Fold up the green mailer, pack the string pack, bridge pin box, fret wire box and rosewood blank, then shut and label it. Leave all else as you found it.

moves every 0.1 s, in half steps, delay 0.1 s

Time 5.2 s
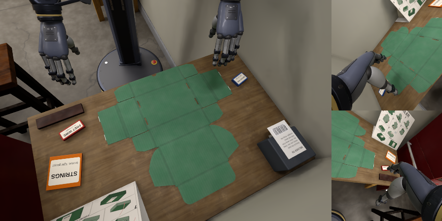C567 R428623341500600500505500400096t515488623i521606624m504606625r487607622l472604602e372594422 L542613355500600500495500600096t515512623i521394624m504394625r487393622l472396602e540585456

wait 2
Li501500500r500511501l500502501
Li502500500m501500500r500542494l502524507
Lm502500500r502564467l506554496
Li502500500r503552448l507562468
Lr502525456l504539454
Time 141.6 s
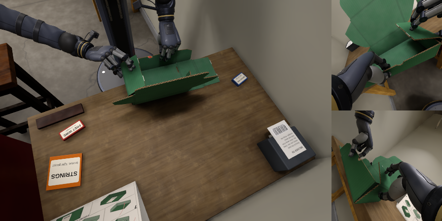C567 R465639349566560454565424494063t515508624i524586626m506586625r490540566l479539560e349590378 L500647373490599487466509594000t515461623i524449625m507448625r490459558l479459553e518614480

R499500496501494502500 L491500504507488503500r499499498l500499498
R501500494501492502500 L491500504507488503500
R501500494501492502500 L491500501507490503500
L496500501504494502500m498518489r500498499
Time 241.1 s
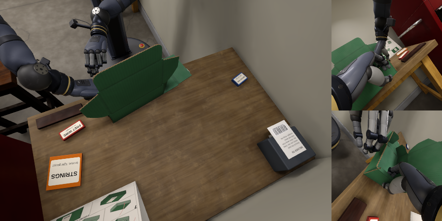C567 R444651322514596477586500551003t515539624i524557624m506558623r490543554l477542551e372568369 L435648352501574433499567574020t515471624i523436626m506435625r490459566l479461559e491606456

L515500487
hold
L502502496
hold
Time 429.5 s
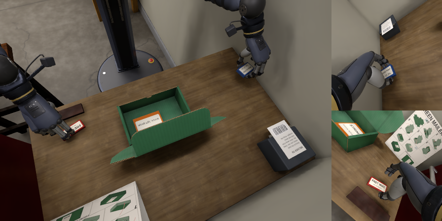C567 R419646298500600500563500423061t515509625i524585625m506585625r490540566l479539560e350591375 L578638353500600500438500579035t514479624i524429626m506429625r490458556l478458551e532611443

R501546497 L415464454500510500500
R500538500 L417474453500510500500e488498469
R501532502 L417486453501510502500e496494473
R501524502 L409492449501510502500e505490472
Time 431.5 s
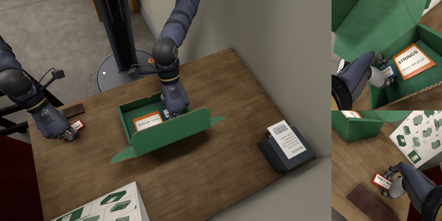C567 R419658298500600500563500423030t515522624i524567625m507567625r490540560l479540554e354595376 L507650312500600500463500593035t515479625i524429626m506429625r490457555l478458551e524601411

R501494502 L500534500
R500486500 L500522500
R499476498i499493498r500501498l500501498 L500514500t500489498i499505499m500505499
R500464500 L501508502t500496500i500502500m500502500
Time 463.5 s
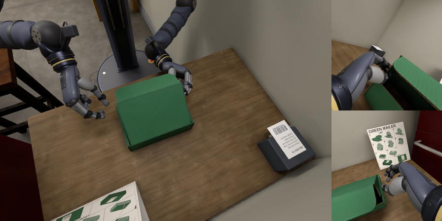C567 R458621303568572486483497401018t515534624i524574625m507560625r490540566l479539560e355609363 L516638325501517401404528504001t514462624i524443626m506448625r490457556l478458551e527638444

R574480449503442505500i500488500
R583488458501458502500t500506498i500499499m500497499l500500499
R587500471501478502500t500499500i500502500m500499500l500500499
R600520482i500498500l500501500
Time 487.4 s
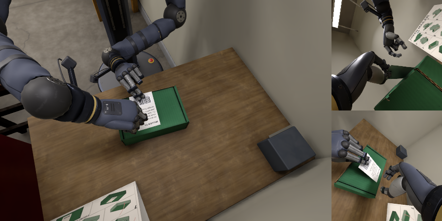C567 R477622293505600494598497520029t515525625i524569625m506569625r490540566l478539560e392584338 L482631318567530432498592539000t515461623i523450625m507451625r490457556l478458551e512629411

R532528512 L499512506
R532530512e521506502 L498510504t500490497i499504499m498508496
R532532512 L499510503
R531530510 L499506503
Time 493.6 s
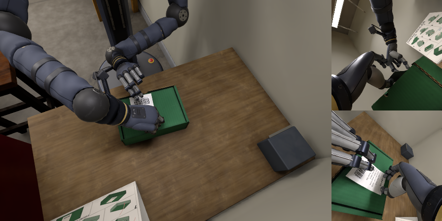C567 R488639297505600493598497520029t515525624i524569625m506569625r490540566l478539560e401591340 L480633320562529427501593538043t515484624i524426625m507426625r490459566l478461559e515630413

Lt498513499
Lt499513499
Lt499513499
Lt499512499
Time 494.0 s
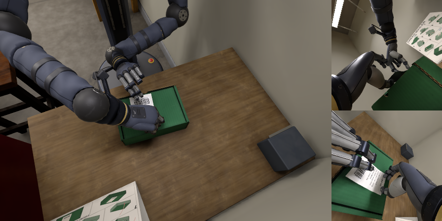C567 R488639297505600493598497520029t515525624i524569625m506569625r490540566l478539560e401591340 L480633320562529427501593538044t514485624i524426625m507426625r490459566l478461559e515630413

Rt501496501 Lt499511499
hold
Lt499511499
Lt499511499
Lt500510499
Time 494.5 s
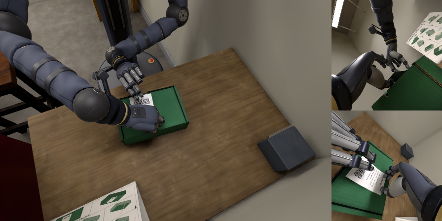C567 R488639297505600493598497520029t515525624i524569625m506569625r490540566l478539560e401591340 L480633320562529427501592538043t515484624i524426625m507426625r490459566l478461559e515630413

hold
hold
Lt499511499
Lt499510499
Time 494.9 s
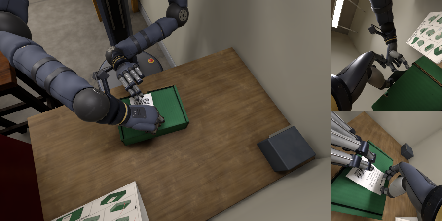C567 R488639297505600493598497520029t515525624i524569625m506569625r490540566l478539560e401591340 L481633320562529427501592538041t515482623i524426625m507426625r490459566l478461559e515630413

hold
Lt500511500
hold
Lt500511500
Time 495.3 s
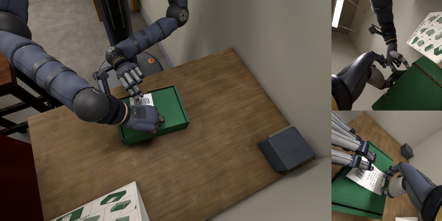C567 R488639297505600493598497520029t515525624i524569625m506569625r490540566l478539560e401591340 L481633320562529427501592538040t515481623i524426625m507426625r490459566l478461559e515630413

hold
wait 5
Lt499510499
hold
Lt499510500
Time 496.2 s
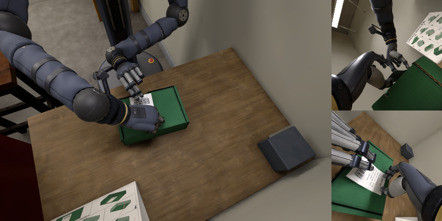C567 R488639297505600493598497520029t515525624i524569625m506569625r490540566l478539560e401591340 L481633320562529427501592538039t516480622i524426625m507426625r490459566l478461559e515630413

Rt502496500
hold
hold
hold
Rt501496501
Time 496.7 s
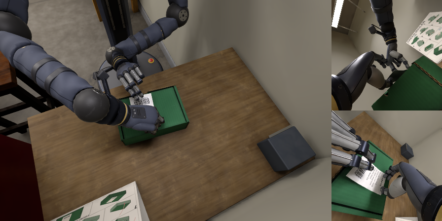C567 R488639297505600493598497520029t515525624i524569625m506569625r490540566l478539560e401591340 L481633320562529427501592538039t516480622i524426625m507426625r490459566l478461559e515630414

hold
Rt501496502 Lt499511500
L504510499
hold
L504508499e508498497
hold
L503506498t498510500
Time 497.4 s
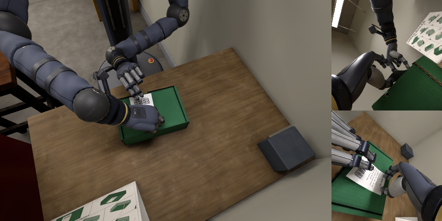C567 R488639297505600493598497520029t515525625i524569625m506569625r490540566l478539560e401591340 L481633320562529427501593538040t516481622i524426625m507426625r490459566l478461559e515630413

hold
L503506501t498508500
L503506501t498507500
L503504501t498506500
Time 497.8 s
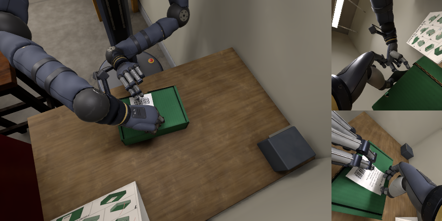C567 R488639297505600493598497520029t515525625i524569625m506569625r490540566l478539560e401591340 L481632320562529427501593538043t516484623i524426625m507426625r490459566l478461559e516630413

L499504503t498505500
L495504506t498503500
L487504516
L483502529t500500501
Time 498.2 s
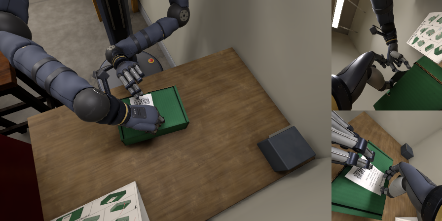C567 R488639297504600493598497520029t515524625i524569625m506569625r490540566l478539560e401591340 L480632321562529427502592538046t514487623i524426625m507426625r490459566l478461559e516630413

L486498536t501499501i500496500m499497500
L493496539501500502500t501497501
Rt500497500 L503494544503502508500t501497501
L514488549505504514500
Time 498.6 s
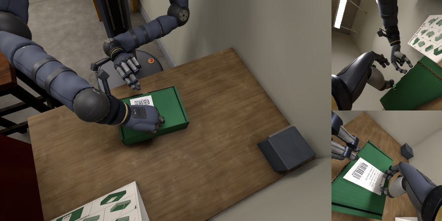C567 R488639297505600493598497520029t515524625i524569625m506569625r490540566l478539560e401591340 L477631330561530427500592539047t514486624i524423625m506423625r490459566l478461559e516632417

L526482555508504522500e543506538
L538474562508504529500e551502542
L548470569509506535500e559502554
L556466573512508538500e564498565
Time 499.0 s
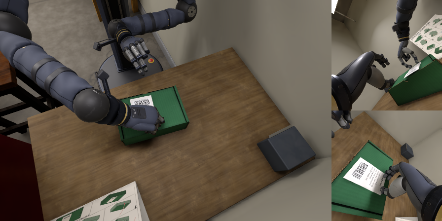C567 R488639297505600494598497520029t515525624i524569625m506569625r490540566l478539560e401591340 L483627343552545427485589544046t515484624i524422625m506423625r490459566l478461559e525634426

L547474557512506531500e551496552
L523488526
L504498502
Rt501498501
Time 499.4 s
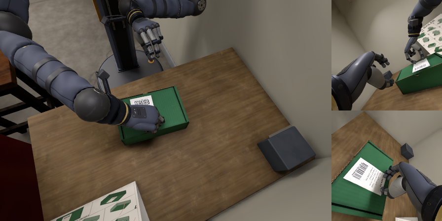C567 R488639297504600493598497520030t515524624i524569625m506569625r490540566l478539560e401591340 L491623354540557428472582550046t515484624i524422625m506423625r490459566l478461559e536633436

hold
hold
hold
L504504495
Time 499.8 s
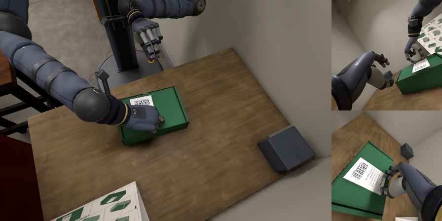C567 R488639297504600493598497520029t515524624i524569625m506569625r490540566l478539560e401591340 L490623354540557428472582550046t515484624i524422625m506423625r490459566l478461559e535633436

Rt500497501 L503504493
hold
hold
L501502497
R501502497
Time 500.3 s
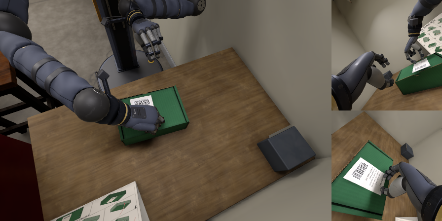C567 R488639297504600493598497520029t515525624i524569625m506569625r490540566l478539560e401591340 L491623353540557428472582550046t515484624i524422625m506423625r490459566l478461559e535633436

R500498500508498504500
R498494504515498507500t500498501
R495492521512500506500 L500500500498500501500
R492492535507500503500t500502500
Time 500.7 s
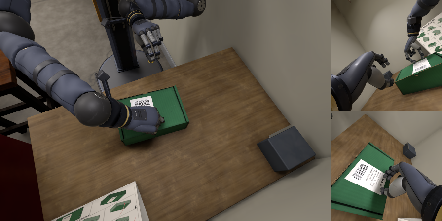C567 R488638298501600500598499521032t515522625i524569625m506569625r490540566l478539560e403589340 L491623353540557429472582550046t515484624i524422625m506423625r490459566l478461559e535633436

R489500534t500503499
R491506526
R494514516
R498520508
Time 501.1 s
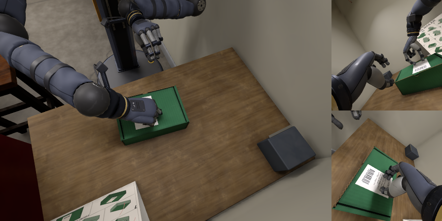C567 R486638305500600502598500521029t515525625i524569625m506569625r490540566l478539560e399591340 L491623353540557428472582550046t515484624i524422625m506423625r490459566l478461559e535633436

R499518503
R499516503
L502502499
Rm500501501
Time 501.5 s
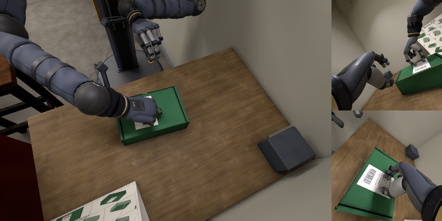C567 R486639305500600501598499521029t514524624i524569625m506568625r490540566l478539560e398592340 L491623353540557428472582549046t515484624i524422625m506423625r490459566l478461559e535633436

hold
Rm500502501
Rt501501500
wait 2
R498502501
R498490504t502501500m501503501
R496488515t501500500
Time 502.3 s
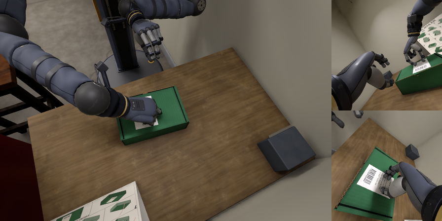C567 R485639305500600502598500521029t515525624i524569625m506568625r490540566l478539560e398592340 L491623353540557428472582549046t515484624i524422625m506423625r490459566l478461559e536633436

R491492526m501500500
R491502526t499500500m500499500
R495510518
R498520508m499499500
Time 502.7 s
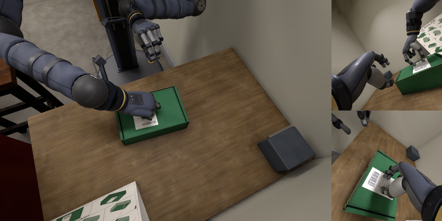C567 R484638310500600502598500521029t516525624i524569625m507570626r490540566l478539560e394593341 L491623353540557428472582549046t515484624i524422625m506423625r490459566l478461559e536633436

R499524503e497504502
R498520501
hold
R497516499
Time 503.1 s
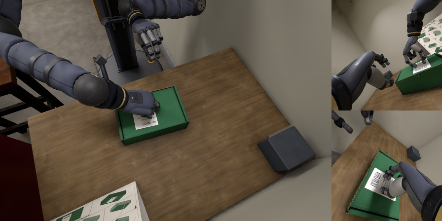C567 R484639311501600501598499521029t514525624i524569625m506569625r490540566l478539560e393593341 L491623353540557428472582549046t515484624i524422625m506423625r490459566l478461559e536633436

R497512499501500502500
R497500502
R495486506t501500501
R493484515t501500500
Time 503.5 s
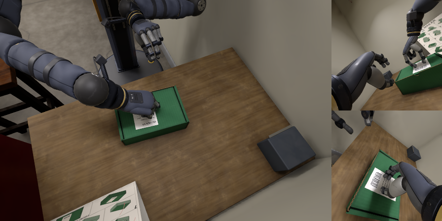C567 R484639311500600502598500521029t514525624i524569625m506569625r490540566l478539560e392593341 L491624353540557428472582550046t515484624i524422625m506423625r490459566l478461559e536633436

R493492522
R495510518
R498520508
R499522503
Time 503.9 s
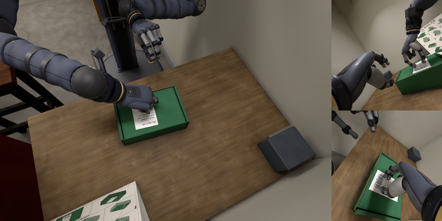C567 R483638315500600502598500521029t515525624i524569625m506569626r490540566l478539560e389594341 L491623353540557428472582549046t515484624i524422625m506423625r490459566l478461559e536633436

R499518503
R498518501
hold
R498510501
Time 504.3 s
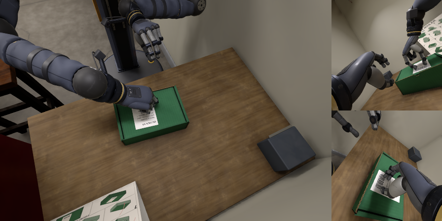C567 R483640315501600501598499521029t515525624i524568625m506568625r490540566l478539560e389594342 L491623353540557428472582549046t515484624i524422625m506423625r490459566l478461559e536633436

R497500502m501502501
R496492508
R493486515
R492488520
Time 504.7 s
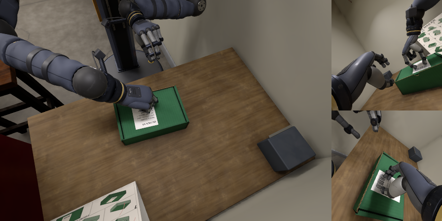C567 R482639316500600502598500521029t515525624i524568625m507569626r490540566l478539560e389594342 L491624353540557428472582550046t515484624i524422625m506423625r490459566l478461559e536633436

R493498522m500499500
R496514515
R499526506
R499522503
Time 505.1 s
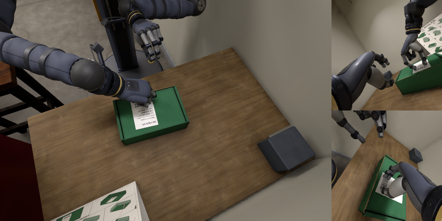C567 R481639320500600502598500521029t515525624i524568625m507569626r490540566l478539560e386595342 L491623353540557428472582549046t515484624i524422625m506423625r490459566l478461559e536633436

R498518501
hold
Rm499502501
hold
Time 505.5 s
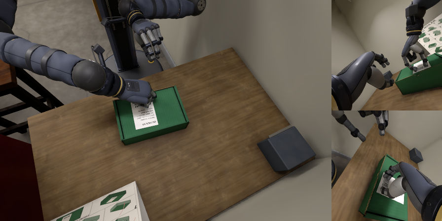C567 R481640320500600501598499521029t515524624i524568625m507567625r490540566l478539560e386596343 L491623353540557428472582549046t515484624i524422625m506423625r490459566l478461559e536633436

Rm499503501
R497518499
Rm500503501
Rt501500501
R497516499m500503502 L501500497t500504500i500496500m500495500
R497504499i500501500m500504502 L501496497t500513500i500488500m500487500
R497488499t501495501i500505500m500508502 L500494500t500518500i500483500m500482500
R500474500t501485500i500513500m501518500 L499492503
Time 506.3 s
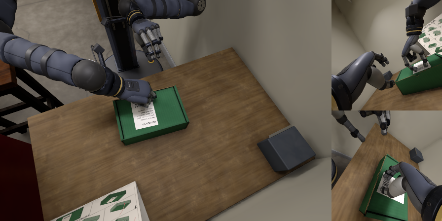C567 R481639320500600502598500521029t515525625i524569625m506569626r490540566l478539560e386595342 L491623353540557428472582549061t515491624i524415626m506414625r490459566l478461559e535633436

R500464500t500479500i500520500m501522499e496478491 L498490504i500493500
R494462502502504499500t500477499i500522500m500520499 L498490504
R485462503501506497500 L499492503
R475464505501510494500m500505500 L499492503
